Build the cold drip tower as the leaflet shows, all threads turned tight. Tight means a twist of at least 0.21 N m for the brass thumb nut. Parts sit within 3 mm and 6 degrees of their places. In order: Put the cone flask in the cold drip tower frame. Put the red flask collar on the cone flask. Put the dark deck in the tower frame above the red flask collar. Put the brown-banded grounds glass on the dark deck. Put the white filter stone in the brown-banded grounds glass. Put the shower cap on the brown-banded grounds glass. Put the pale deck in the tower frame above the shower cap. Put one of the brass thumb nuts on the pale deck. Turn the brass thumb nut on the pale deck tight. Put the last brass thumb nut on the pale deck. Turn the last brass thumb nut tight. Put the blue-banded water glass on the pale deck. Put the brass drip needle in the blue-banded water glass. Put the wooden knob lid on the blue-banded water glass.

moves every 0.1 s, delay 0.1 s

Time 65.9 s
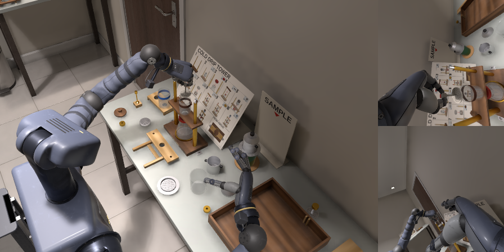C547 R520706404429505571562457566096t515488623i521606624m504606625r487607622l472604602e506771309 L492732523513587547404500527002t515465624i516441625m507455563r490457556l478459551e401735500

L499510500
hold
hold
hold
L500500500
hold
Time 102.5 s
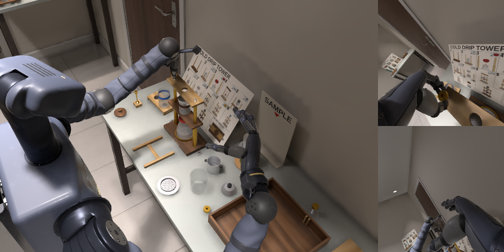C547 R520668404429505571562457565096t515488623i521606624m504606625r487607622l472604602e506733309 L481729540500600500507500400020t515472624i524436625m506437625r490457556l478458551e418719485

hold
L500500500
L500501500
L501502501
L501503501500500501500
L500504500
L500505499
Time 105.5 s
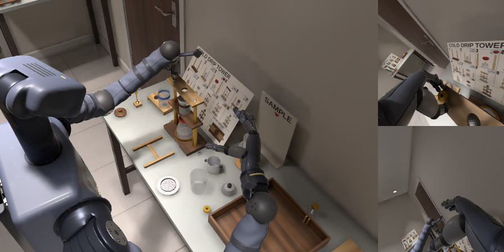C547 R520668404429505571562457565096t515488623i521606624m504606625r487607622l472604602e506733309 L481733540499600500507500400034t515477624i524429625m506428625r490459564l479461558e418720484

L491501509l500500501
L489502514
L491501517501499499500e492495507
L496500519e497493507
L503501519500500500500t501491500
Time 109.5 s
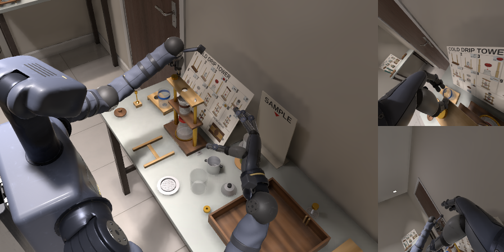C547 R521668404429505571562457565096t515488623i521606624m504606625r487607622l472604602e506733309 L485734545499600500507500400029t519472623i524428625m506428625r490459566l479461559e421717485

L488500488t498506501
L486500495t496504501
L485500502t494502500
L487500509t493500500
L490500515t493497499
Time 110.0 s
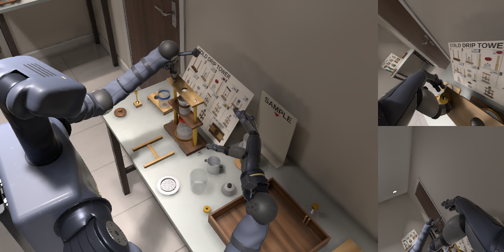C547 R520668404429505571562457565096t515488623i521606624m504606625r487607622l472604602e505733309 L479734543500600500507500400040t517484625i524428625m506428625r490459566l479461559e415720485

L496500519t495494499
L503500519t498491499
L511500515t502490499
L517500507t505491499
L518500498t507494499
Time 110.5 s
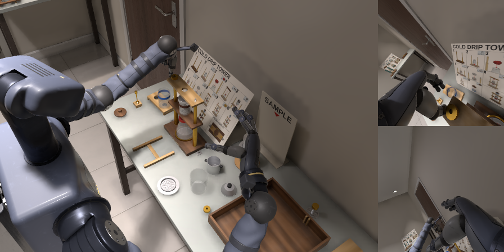C547 R520667404429506571562457566096t515488623i521606624m504606625r487607622l472604602e506733309 L480734551499600500507500400031t509475623i524428625m506428625r490459566l479461559e419716487

L516500490t508498500
L512500485t508503501
L506501481t506508502
L497501482t503511503
L489501486t499512503
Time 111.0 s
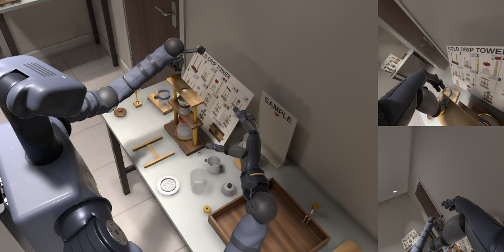C547 R521668404429505571562457565096t515488623i521606624m504606625r487607622l472604602e505733309 L485734544499600500507500400030t520473624i524428625m506428625r490459566l479461559e421718484

L485500493t497508501
L484500501t496505500
L487500509t496502500
L492500515t497499500
L498500518t497496500
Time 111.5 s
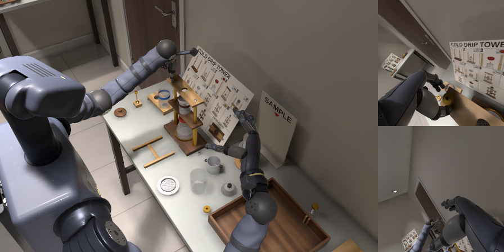C547 R520668404429505571562457565096t515488623i521606624m504606625r487607622l472604602e505733309 L477734545500600500507500400043t515487625i524428625m506428625r490459566l479461559e415720485

L504500518t499492499
L511500515t502489499
L517500508t506488499
L520500499t509491500
L519500489t509497500
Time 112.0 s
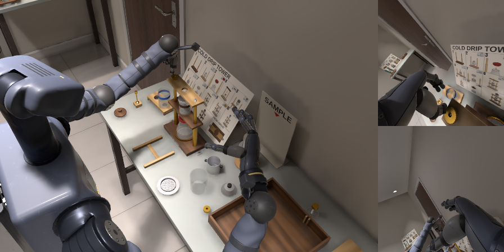C547 R520667405429506571562457566096t515488623i521606624m504606625r487607622l472604602e506733309 L482734551500600500507500400029t512473623i524428625m506428625r490459566l479461559e420716486

L513500483t507501501
L504500480t503504501
L494500483t500504501e491508498
L488500488t498504500e486508500
L489500491t496504500e488507500
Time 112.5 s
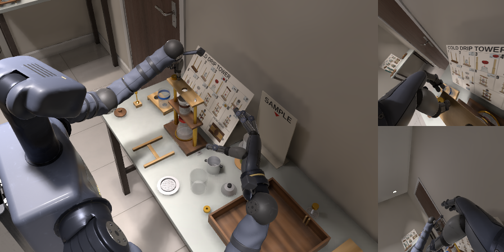C547 R520668404429505571562457565096t515488623i521606624m504606625r487607622l472604602e505733309 L483734542500600500507500400032t520476624i524428625m506428625r490459566l479461559e419719484

L493500492t494503500
L497500494t496501500
Lt499500500
hold
hold
Lt500495500i500504500m500505500
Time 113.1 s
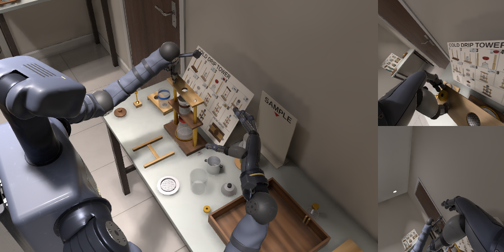C547 R520668404429505571562457565096t515488623i521606624m504606625r487607622l472604602e506733309 L481734540500600500507500400035t515478624i524428625m506428625r490459566l479461559e417721484

hold
Li500504500m500505500
Lt500496500i500504500m500505500
Lt500496500i500504500m500505500
Lt500499500i500504500m500505500
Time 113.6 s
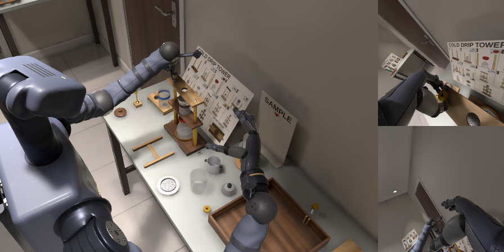C547 R520668404429505571562457565096t515488623i521606624m504606625r487607622l472604602e506733309 L481734540500600500507500400023t515473625i524435625m506435626r490459566l479461559e417721484

Li499500500m500501499
Lt501488497i499504499m500506497r500500499l500500499
Lt503475492i498510497m499511495r500500497l501500497
Lt504468487i498514495m499515493
Lt504470488r500500497l501499497
Li498515495m500515493r500500497l501499497
hold
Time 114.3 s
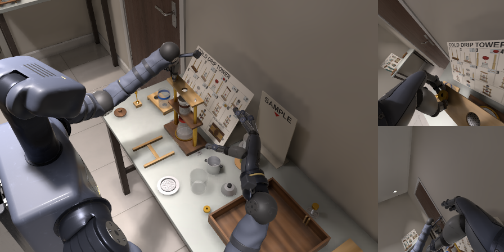C547 R520668404429505571562457565096t515488623i521606624m504606625r487607622l472604602e506733309 L481734540499600500507500400019t514470624i524436625m506437625r490459562l479461556e417721484

Lr500500497l500500498
L501499501500503500500
L501499502500509500500r500499497l500500498
L501500502500513500500
L501500502500515499500
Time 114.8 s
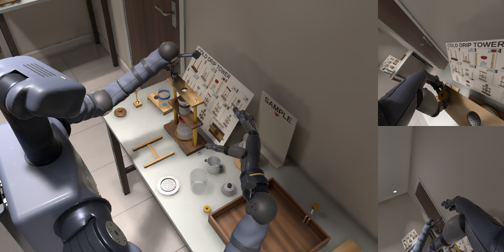C547 R520668404429505571562457565096t515488623i521606624m504606625r487607622l472604602e506733309 L481734540499600500499500400019t514471624i524436625m506438625r490459558l479460553e414721485

L501499502500515499500t504470488m499514494r500499498l500499499
L501499501501515500500
L501499501501515500500
L502500501500516500500
L502500501500516499500t502469488m500512495r499499500l500499499
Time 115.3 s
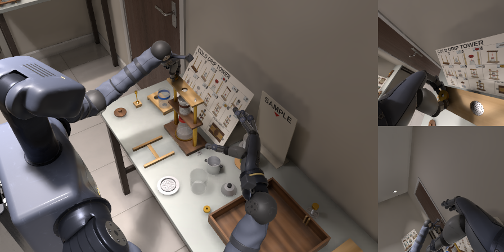C547 R520668404429505571562457565096t515488623i521606624m504606625r487607622l472604602e506733309 L481734540499600500472500404019t516471624i524436625m506439625r490458556l478459551e408721486

L502499501500515499500
L502499500500515500500
L502500500500515500500
L502500500500515499500
L502500500500516499500t500469487i498514495
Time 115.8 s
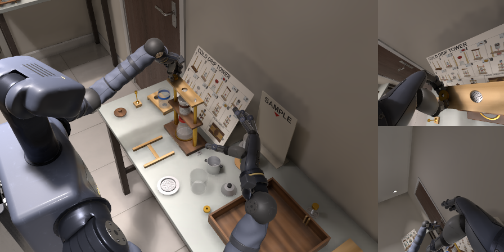C547 R520668404429506571562457565096t515488623i521606624m504606625r487607622l472604602e506733309 L481734540499600500447500415019t517471624i524436625m507439625r490457556l478458551e403721488

L502500500500516500500
L502500499500515500500
L503499499500515499500t498469487m499511495
L503499499500516499500
L502500499500516500500t496470488
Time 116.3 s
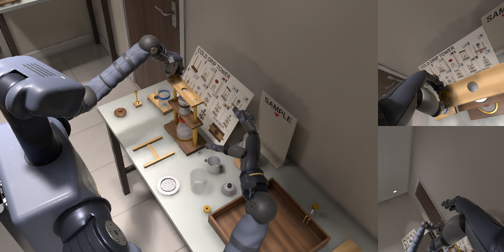C547 R520667404429506571562457565096t515488623i521606624m504606625r487607622l472604602e506733309 L481734540500600500426500433018t519471624i524436625m506439625r490457556l478458551e400719489

L503499499500516500500
L503499500500516499500
L502499499500516499500
L502499499500512499500
Lt494470488
